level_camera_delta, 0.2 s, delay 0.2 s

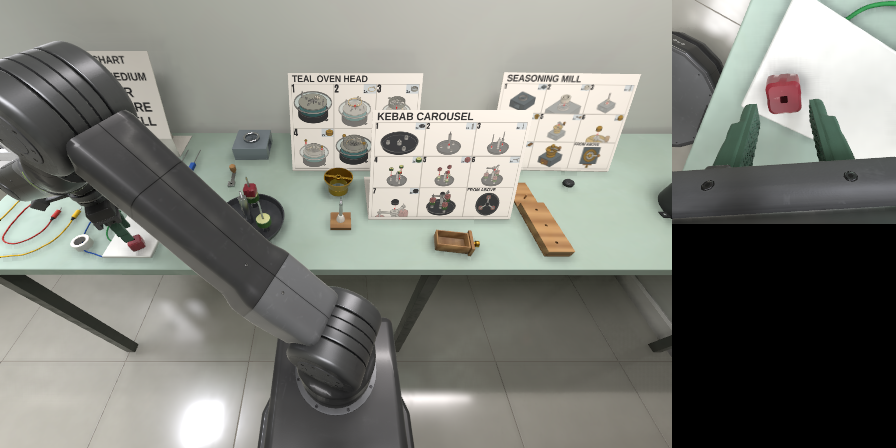R -532 569 454, 0 100 0, -55 0 83, 41. Base. Head 0 50. Camera 1506, 0 77 64, 100 0 0

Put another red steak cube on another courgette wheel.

R500524501 B500500500
